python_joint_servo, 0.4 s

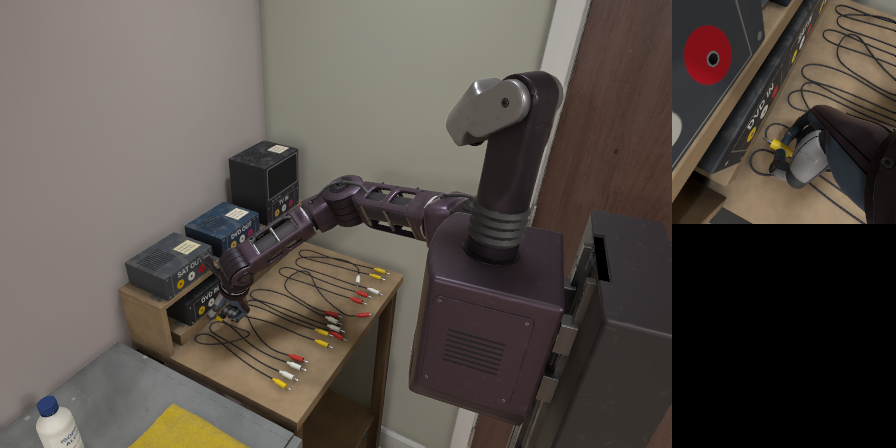R joints 78 31 -108 75 63 -61 168, 603 -154 847, 46 43 -78, -10 -84 -53, 1, tips 17 29 90, 15 47 92, 5 38 53, -9 36 47, -18 35 43. Torso joints 706. Base. Camera 56 538 1619, 30 -80 -51, -93 -37 3
arm.servo_j([1.355, 0.534, -1.881, 1.313, 1.095, -1.064, 2.937])
arm.gripper.move(0.001)
arm.move_thumb(0.017, 0.029, 0.090)
arm.move_index(0.015, 0.047, 0.092)
arm.move_middle(0.005, 0.038, 0.053)
arm.move_ring(-0.009, 0.036, 0.047)
arm.move_little(-0.018, 0.035, 0.043)
torso.move(0.706)
base.move(0.000, 0.000, 0.000)

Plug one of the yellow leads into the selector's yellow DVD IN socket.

arm.servo_j([1.356, 0.527, -1.875, 1.286, 1.110, -1.054, 2.895])
arm.gripper.move(0.000)
arm.move_thumb(0.017, 0.035, 0.087)
arm.move_index(0.017, 0.041, 0.088)
arm.move_middle(0.005, 0.037, 0.054)
